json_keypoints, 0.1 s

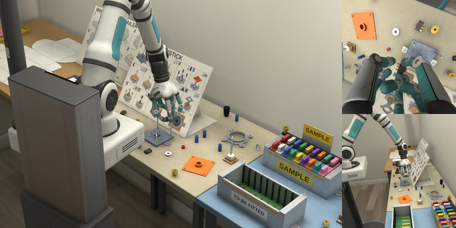R 491 39 916, -2 -23 -97, 68 71 -19, 29, tips 0 -26 147, 20 -7 147, -12 -17 93, -12 17 147, -25 -8 146. Base. Camera -980 -1042 2034, 69 50 -52, 59 -81 0
{"arm": {"points": [494.3, 67.1, 1033.1, 474.8, 21.9, 920.9, 507.9, 56.7, 911.8], "thumb": [0.0, -26.2, 146.8], "index": [20.1, -6.5, 146.9], "middle": [-12.0, -16.6, 93.1], "ring": [-12.2, 16.6, 147.0], "little": [-25.2, -8.1, 146.4]}, "base": [0.0, 0.0, 0.000]}

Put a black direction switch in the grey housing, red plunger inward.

{"arm": {"points": [484.5, 84.2, 1014.2, 468.3, 45.0, 900.7, 492.2, 68.0, 894.4], "thumb": [0.0, -26.3, 146.8], "index": [14.0, -2.5, 143.6], "middle": [-11.9, -16.6, 93.1], "ring": [-6.5, 12.1, 143.7], "little": [-25.0, -8.1, 146.3]}}
